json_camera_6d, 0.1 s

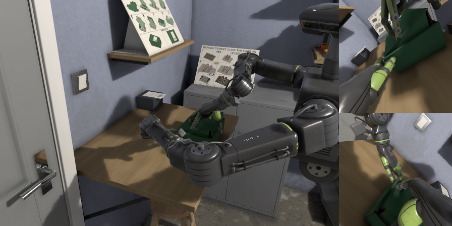R 148 65 1077, -8 90 42, -97 -17 17, 96, tips 15 -12 123, 24 105 124, 6 107 125, -10 40 66, -21 39 60. L -13 155 1084, 3 84 54, -27 53 -80, 31, tips 56 -104 74, 28 -146 90, 4 -154 102, -18 -145 98, -40 -123 85. Base. Camera 1515, 1 -91 -41
{"right": {"position": [0.148, 0.065, 1.077], "rotation": [-0.229, 0.397, -0.889, -0.970, -0.167, 0.175], "gripper": 0.096, "thumb": [0.015, -0.012, 0.123], "index": [0.024, 0.105, 0.124], "middle": [0.006, 0.107, 0.125], "ring": [-0.010, 0.040, 0.066], "little": [-0.021, 0.039, 0.060]}, "left": {"position": [-0.013, 0.155, 1.084], "rotation": [0.961, 0.120, -0.248, -0.273, 0.527, -0.805], "gripper": 0.031, "thumb": [0.056, -0.104, 0.074], "index": [0.028, -0.146, 0.090], "middle": [0.004, -0.154, 0.102], "ring": [-0.018, -0.145, 0.098], "little": [-0.040, -0.123, 0.085]}, "base": [0.000, 0.000, 0.000]}

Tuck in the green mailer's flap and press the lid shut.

{"right": {"position": [0.152, 0.073, 1.079], "rotation": [-0.229, 0.397, -0.889, -0.970, -0.165, 0.176], "gripper": 0.096, "thumb": [0.015, -0.013, 0.123], "index": [0.024, 0.107, 0.124], "middle": [0.006, 0.107, 0.125], "ring": [-0.010, 0.040, 0.066], "little": [-0.021, 0.039, 0.059]}, "left": {"position": [-0.014, 0.155, 1.084], "rotation": [0.961, 0.122, -0.247, -0.274, 0.527, -0.805], "gripper": 0.031, "thumb": [0.056, -0.105, 0.074], "index": [0.027, -0.144, 0.096], "middle": [0.005, -0.153, 0.102], "ring": [-0.018, -0.144, 0.097], "little": [-0.039, -0.122, 0.085]}, "base": [0.000, 0.000, 0.000]}
